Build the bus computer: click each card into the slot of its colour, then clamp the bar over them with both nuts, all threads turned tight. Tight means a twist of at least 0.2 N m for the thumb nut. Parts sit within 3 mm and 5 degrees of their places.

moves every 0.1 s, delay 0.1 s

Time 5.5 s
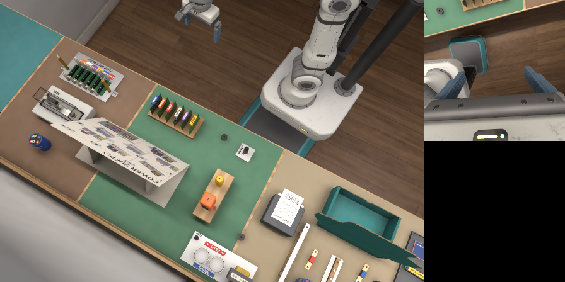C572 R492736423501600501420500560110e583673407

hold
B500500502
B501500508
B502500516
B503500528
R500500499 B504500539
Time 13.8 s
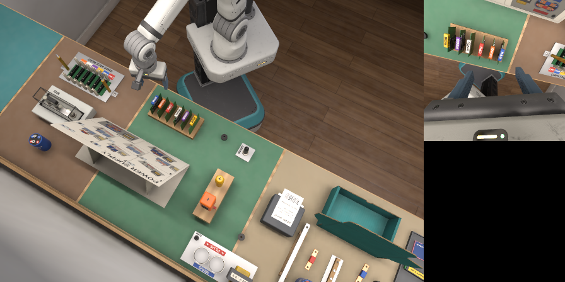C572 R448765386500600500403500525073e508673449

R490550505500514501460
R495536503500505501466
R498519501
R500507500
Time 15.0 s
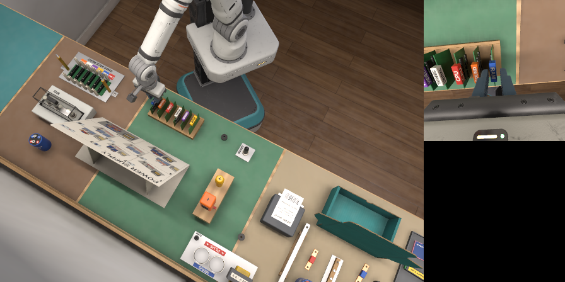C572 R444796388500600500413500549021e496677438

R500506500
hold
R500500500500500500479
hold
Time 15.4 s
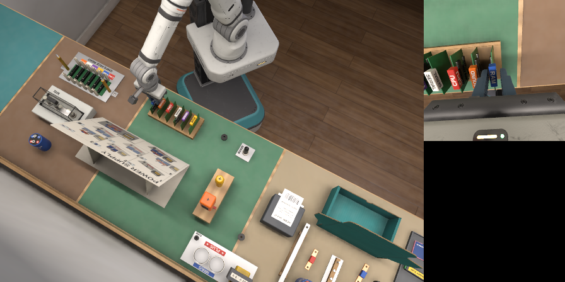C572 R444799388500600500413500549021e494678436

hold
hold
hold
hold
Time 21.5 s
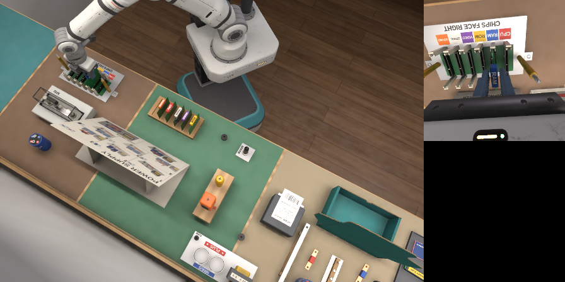C572 R377797415500600500588500452020e456697440

hold
R501490499
R502479499
R507466497
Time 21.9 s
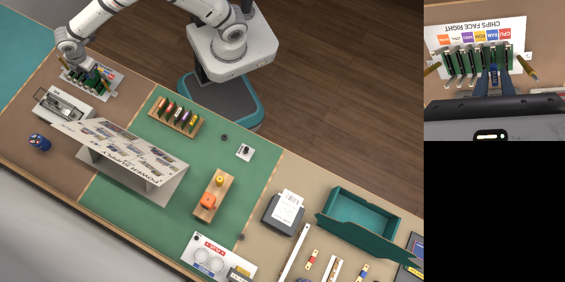C572 R377795415500600500588500452020e457696440

R515461494
R531466486
R546477480500500499500
R557489475
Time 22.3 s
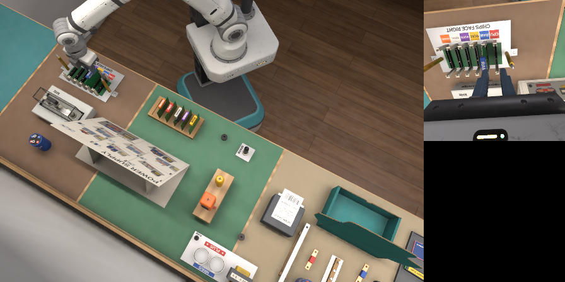C572 R385782412499600500587501452020e465690441

R561496474
R563499474
R563500474
R562500474
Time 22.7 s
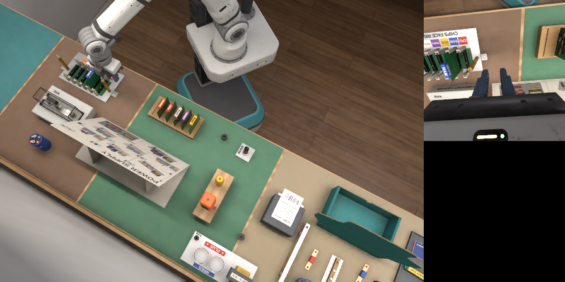C572 R410780402500600500588501452020e482681441

R562500473
R563500473
R562502474499501499500
R556508476
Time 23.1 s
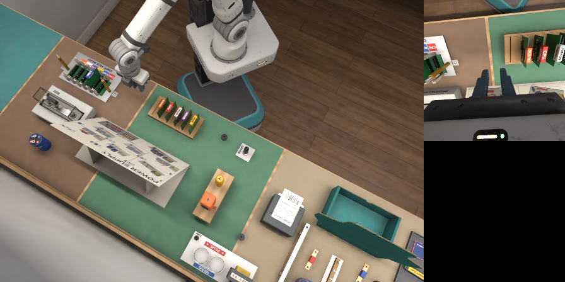C572 R434780391499600500588501452020e496676442

R547514479
R531520486
R515521493
R504515498
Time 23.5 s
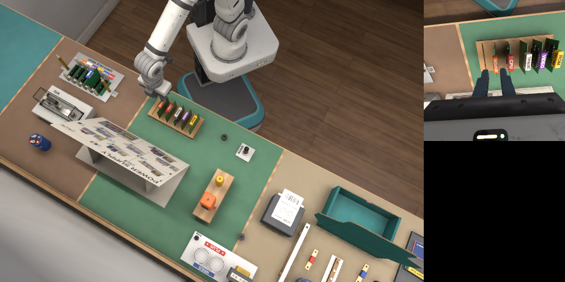C572 R451786384499600500587500451020e503675442

hold
hold
hold
hold
hold
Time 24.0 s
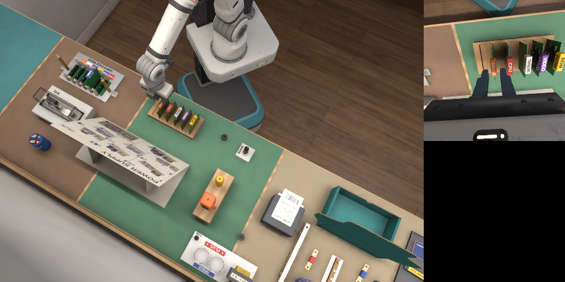C572 R451788384500600500587500451020e502676441

R500511499
R499521499
R499528499
R499526500
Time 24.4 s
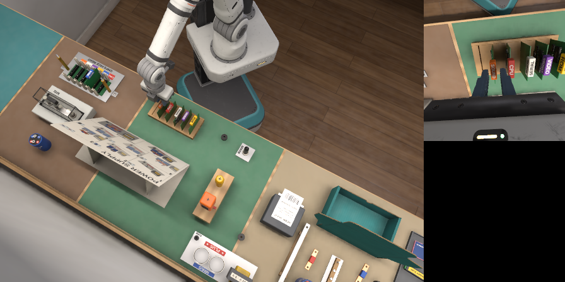C572 R451793384500600500587500451020e500676439

R499517500
hold
R500500500
R501499500500500500479
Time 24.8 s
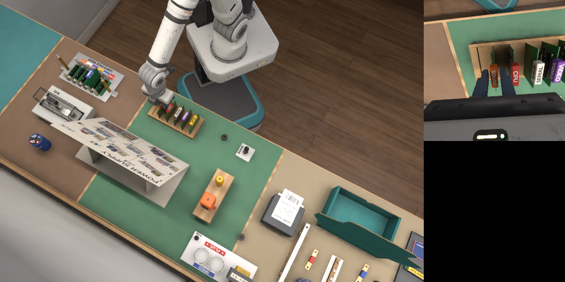C572 R451799384500600500587500451020e497678435

hold
R500500500
hold
hold
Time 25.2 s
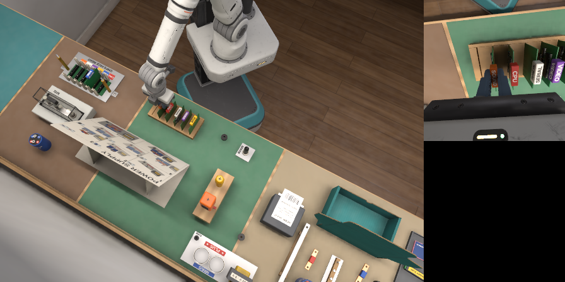C572 R451799383500600500587500451011e497678435

hold
R500489500
R500476500
R500458500
R500447500
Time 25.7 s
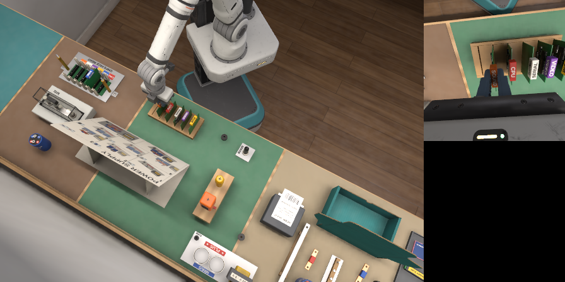C572 R451793384500600500587500451010e499677437

R499443501
R495447503
R481459509
R466471515
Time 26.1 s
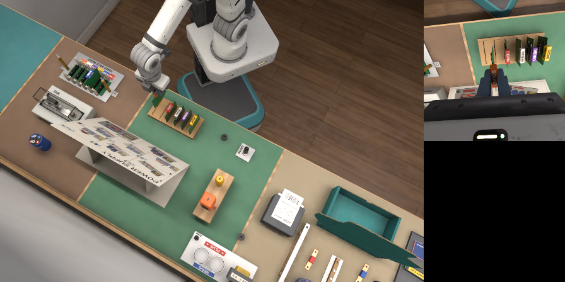C572 R450772384500600499587500451010e506674446

R450485523
R440494527
R435499530501499501500
R434501530
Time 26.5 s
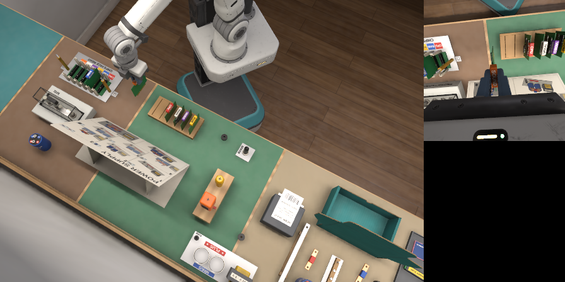C572 R429766393501600499587499451010e501675446

R435501530
R435501530
R435500530
R435500530
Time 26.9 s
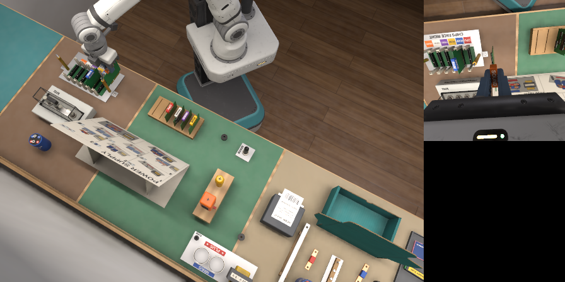C572 R404766405501600500587499451010e486679443

R435501530
R434501530
R434501530
R435501530
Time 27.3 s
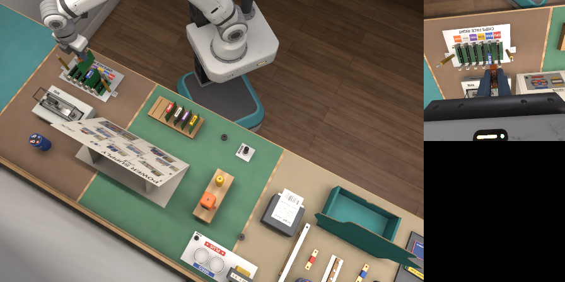C572 R378766418501600500587499451010e467688443

R439505528
R445511525
R461523518
R477532510
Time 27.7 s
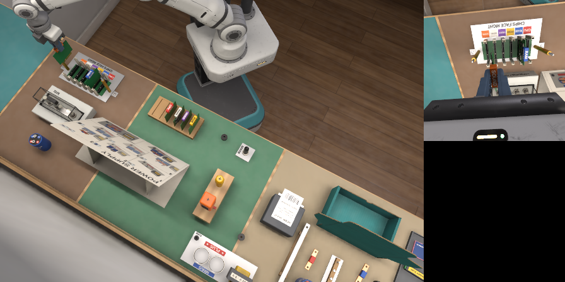C572 R354769428501600500587499451010e447703445

R491533503
R498528500
R500517499
R501507500
